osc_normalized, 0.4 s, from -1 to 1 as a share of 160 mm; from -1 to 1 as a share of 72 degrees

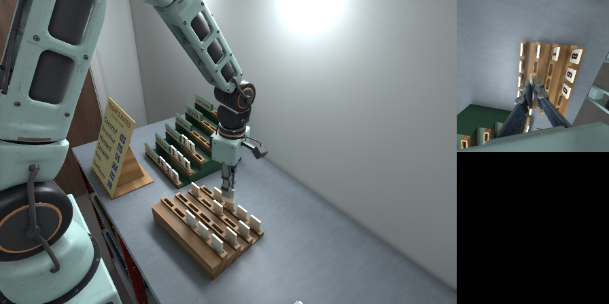R 439 41 995, -1 0 -100, -88 -47 1, 5. Base. Camera 84 -370 1511, 52 62 -58, 78 -62 5

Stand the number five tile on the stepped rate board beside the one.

[0.089, 0.329, 0.189, 0.002, -0.003, 0.550, 1.00, 0.000, 0.000, 0.000]
